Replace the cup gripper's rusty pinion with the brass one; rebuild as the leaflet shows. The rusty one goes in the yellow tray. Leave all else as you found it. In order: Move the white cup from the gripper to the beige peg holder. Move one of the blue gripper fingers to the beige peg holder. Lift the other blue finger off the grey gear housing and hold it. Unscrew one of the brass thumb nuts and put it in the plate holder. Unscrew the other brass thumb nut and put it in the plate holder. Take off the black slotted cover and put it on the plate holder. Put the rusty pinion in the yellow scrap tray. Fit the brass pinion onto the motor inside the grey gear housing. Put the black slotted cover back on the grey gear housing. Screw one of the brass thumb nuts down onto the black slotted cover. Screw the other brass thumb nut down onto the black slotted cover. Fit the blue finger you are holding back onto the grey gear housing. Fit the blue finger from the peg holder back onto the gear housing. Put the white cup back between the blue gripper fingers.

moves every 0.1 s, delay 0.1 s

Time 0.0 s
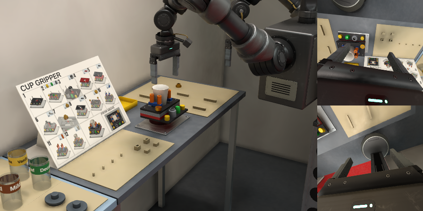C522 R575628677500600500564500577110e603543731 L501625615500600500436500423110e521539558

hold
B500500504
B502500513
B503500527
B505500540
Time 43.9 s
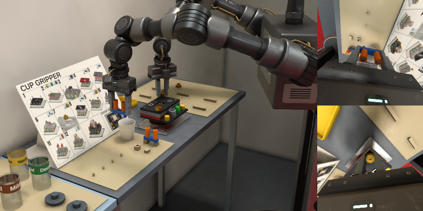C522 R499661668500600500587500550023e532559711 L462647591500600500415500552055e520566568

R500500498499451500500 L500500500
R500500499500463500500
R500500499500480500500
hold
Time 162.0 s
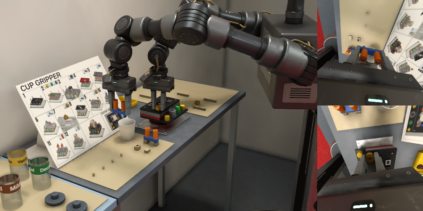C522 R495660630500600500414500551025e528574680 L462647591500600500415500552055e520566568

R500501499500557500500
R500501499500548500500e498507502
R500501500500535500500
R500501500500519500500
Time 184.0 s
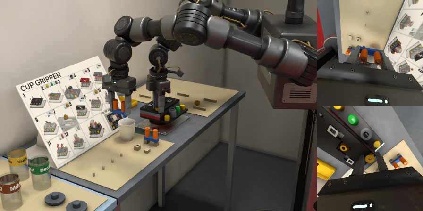C522 R495661630500600500552500415033e531567677 L462647591500600500415500552055e520566568

R500500500500440500500e500500501
R501500500500440500500e500499500
R501500500500440500500e500499501
R500500500500440500500e500500501
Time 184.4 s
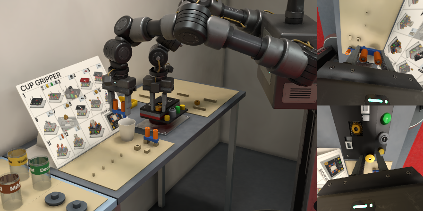C522 R495662630500600500598500480033e531567677 L462647591500600500415500552055e520566568

R500500500500440500500e500500500
R500499500500440500500e501499500
R500499500500442500500
R500500500500452500500
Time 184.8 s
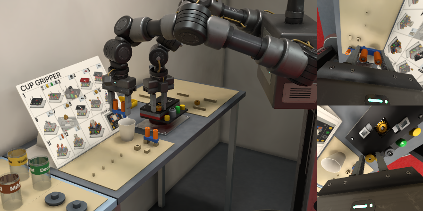C522 R495662630500600500581500558033e531567677 L462647591500600500415500552055e520566568

R500500501500466500481
R501500501500491500500
R500499500500516500500
R500499500500539500500
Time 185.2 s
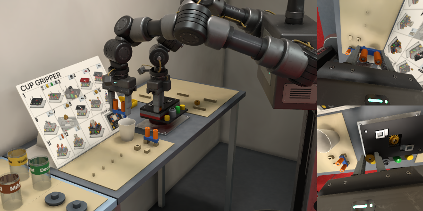C522 R495662630500600500546500589025e533565676 L462647591500600500415500552055e520566568

R500499500500553500500
R500499500500560500500
R500499500500561500500
R500499500500559500500
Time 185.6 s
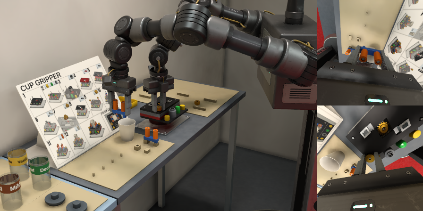C522 R495662630500600500590500544024e530569678 L462647591500600500415500552055e520566568

R500499501500560500500
R501499501500560500500
R501499501500560500500e497507503
R501500500500560500500e500500501
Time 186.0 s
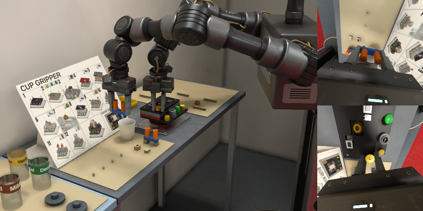C522 R495662630500600500594500465024e528575680 L462647590500600500415500552055e520566568

R501500500500560500500e500500500
R501500500500560500500e500501501
R501499500500558500500e500500500
R501500500500550500500e500500500
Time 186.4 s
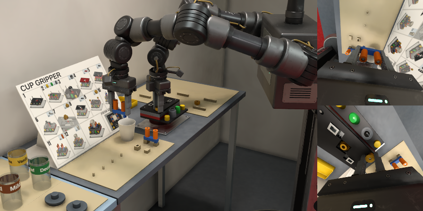C522 R495662630500600500537500407024e528575680 L462647591500600500415500552055e520566568

R501500500500542500500e500499500
R501500500500536500500
R501500500500535500500e500500500
R501500500500535500500e501498499
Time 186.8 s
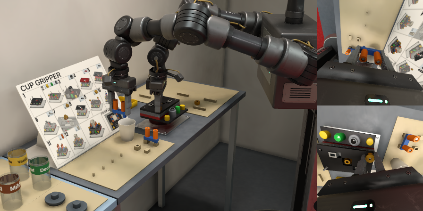C522 R495662630500600500477500403023e528575680 L462647591500600500415500552055e520566568

R501500500500534500500
R501500500500526500500
R501500500500519500500
R500500500500492500500
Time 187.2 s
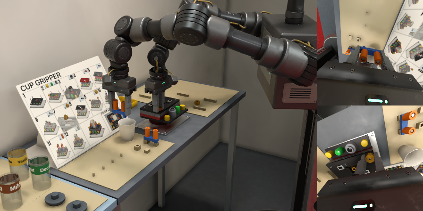C522 R495662630500600500438500421023e528576680 L462647591500600500415500552055e520566568

R500500500500486500500
hold
hold
hold
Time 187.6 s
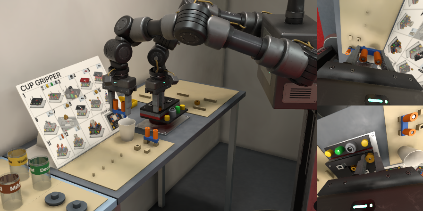C522 R495662630500600500443500418023e528575680 L462647591500600500415500552055e520566568

R500500500500499500512
hold
hold
hold
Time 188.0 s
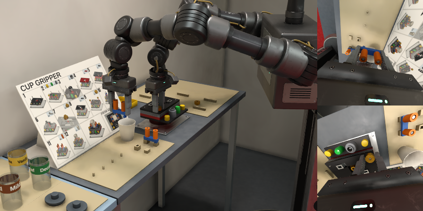C522 R495662630500600500444500417035e528575680 L462647591500600500415500552055e520566568

hold
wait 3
R500497500
R500492500
R501483500e505485500
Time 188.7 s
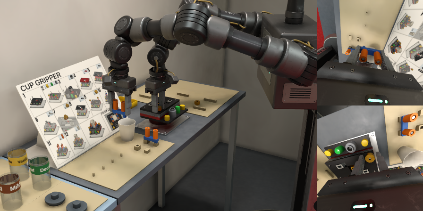C522 R495661630500600500444500417035e528575680 L462647591500600500415500552055e520566568

R501472501e509474499
R503466504e510470503
R506467508
R512478517
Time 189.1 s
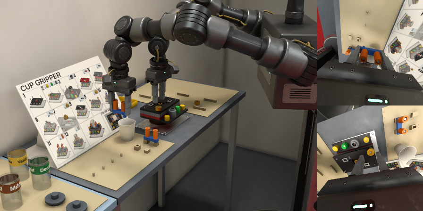C522 R496650631500600500444500417035e530567680 L462647591500600500415500552055e520566568

R518490527
R524503536500499499500e500487544
R528509541e501489548
R531512543500499499500e501495549
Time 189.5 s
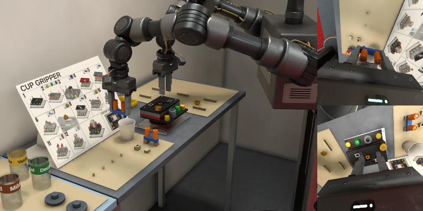C522 R503648642500600500445500417035e531561693 L462647591500600500415500552055e520566568

R533514544500499500500e501501550
R532515544500498500500
R531514544
R530514544500499499500
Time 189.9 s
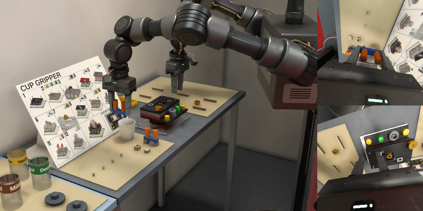C522 R516653659499600500447499416035e531560712 L462647591500600500415500552055e520566568

R531514544
R532514544500499499500
R531513544e512506540
R530515543501499500500e512507538
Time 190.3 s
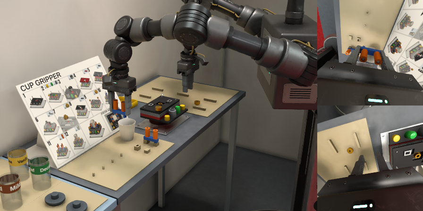C522 R528659677500600499447499415035e534563730 L462647591500600500415500552055e520566568

R529517541501499500500e512510536
R524520532e507520530
R515524522500499499500
R507523511
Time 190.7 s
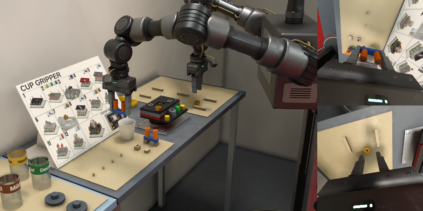C522 R538666692500600500448500414035e539568745 L462647591500600500415500552055e520566568

R503519504
R501512500
hold
hold
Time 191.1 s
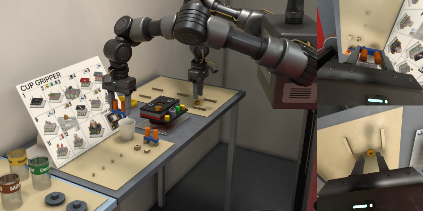C522 R539673693500600500449500414035e537575747 L462647591500600500415500552055e520566568

hold
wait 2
R499503500
R499508500
R499514500
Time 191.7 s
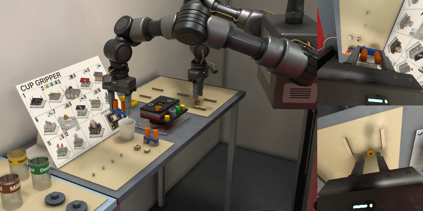C522 R539673693500600500449500414035e537576747 L462647591500600500415500552055e520566568

R499519500
R499517500
R500512500
hold
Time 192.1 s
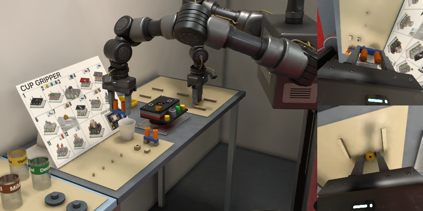C522 R539679693501600500449500414035e535581747 L462647591500600500415500552055e520566568

R501502500
hold
R500500500500501500479
hold
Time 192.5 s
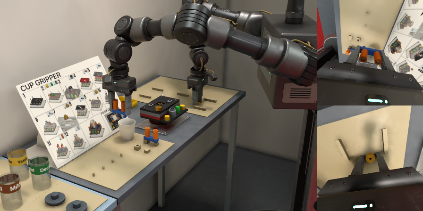C522 R539681693500600500449500414035e535583747 L462647591500600500415500552055e520566568

hold
hold
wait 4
R500494500500499500500
R499487499500497500500
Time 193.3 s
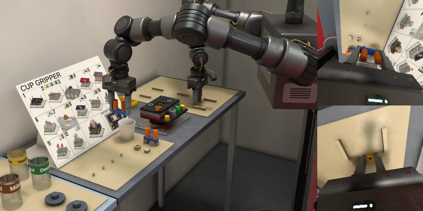C522 R539681693500600500448500415025e535583747 L462647591500600500415500552055e520566568

R495477496500489501500
R491470493500478500500
R484469489500461500500e504472491
R478473486500448500500
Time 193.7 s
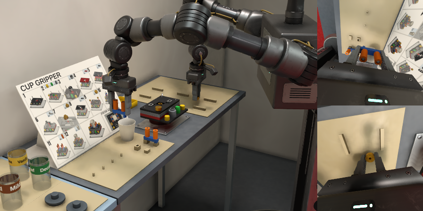C522 R537673692500600500461500408025e536576746 L462647591500600500415500552055e520566568

R474478483500442500500
R473482482500439500500
R474485483500438500500e496487481
R474485483500439501500e497485481
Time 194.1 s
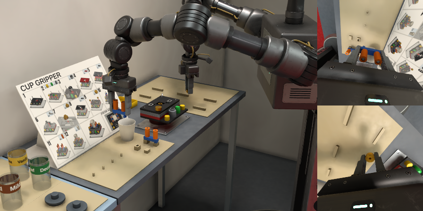C522 R527664686500600500535500406025e536569741 L462647591500600500415500552055e520566568

R474484483500439501500e497485479
R475485482500439500500e497487479
R474485483500439500500e498487478
R474485483500439500500e499486477
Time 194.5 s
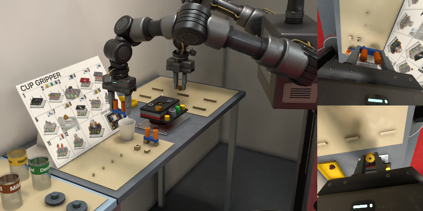C522 R517658679500600500593500463025e535563732 L462647591500600500415500552055e520566568

R473484483499438501500e499486475
R474485483499439500500e500485474
R475488483500441500500
R478493485500447501500
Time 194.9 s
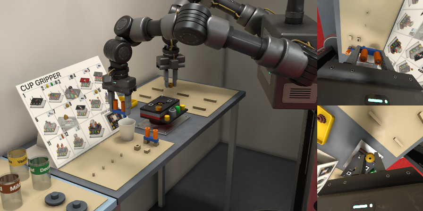C522 R507652672500600500590500544025e534558723 L462647591500600500415500552055e520566568

R484503489500461501500
R490511494500475501500
R495516498500488500500
R498514499
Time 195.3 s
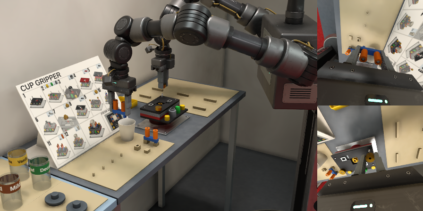C522 R500652667500600500552500586025e533557714 L462647591500600500415500552055e520566568

R500509500
R501504500500500500500
hold
hold
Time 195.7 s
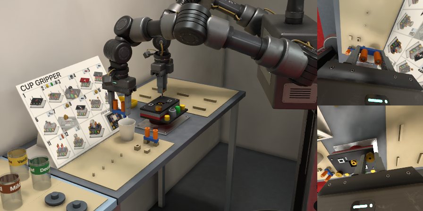C522 R499656667500600500548500588025e532559714 L462647591500600500415500552055e520566568

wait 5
R500501500
R500503500
R500505500
R500505500
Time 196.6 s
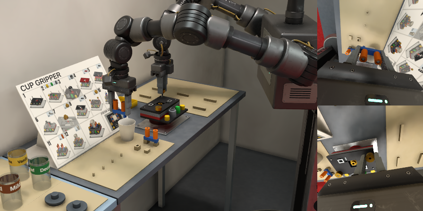C522 R499657667500600500548500588025e532560714 L462647591500600500415500552055e520566568

R500505500
R501505500
R501505500
R500505500
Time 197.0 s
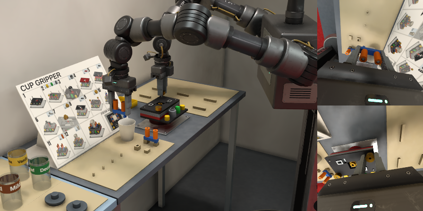C522 R499659667500600500548500588025e531561714 L462647591500600500415500552055e520566568

R500503500
R500501500
R500500500
hold
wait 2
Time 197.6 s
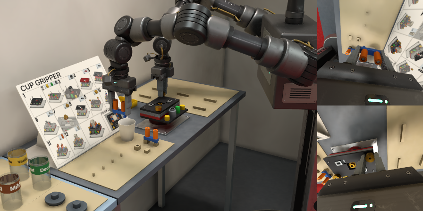C522 R499660667500600500548500588025e531562714 L462647591500600500415500552055e520566568

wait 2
R500500500500511500500
R500500500500524500500
R500500500500540500500
R500500500500551500500
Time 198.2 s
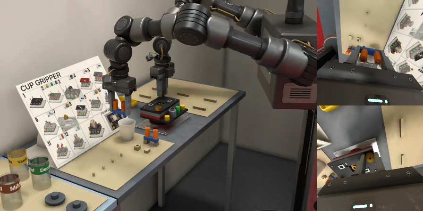C522 R499660667500600500565500576025e530563714 L462647591500600500415500552055e520566568

R500500500500557500500
R500500500500559500500
R500500500500559500500
R500500500500559500500
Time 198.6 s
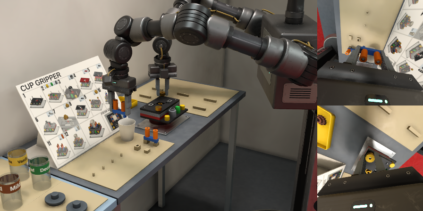C522 R499660667500600500600500508025e529567717 L462647591500600500415500552055e520566568

R500500500500558500500e498508503
R500500500500559500500e500500500
R500500500500559500500
R500500500500559500500e500499499
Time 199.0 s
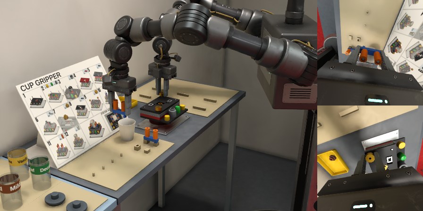C522 R499660667500600500575500434025e528570718 L462647591500600500415500552055e520566568

R500500500500559500500e501497500
R500500500500559500500
R500500500500559500500e500499498
R500500500500558500500
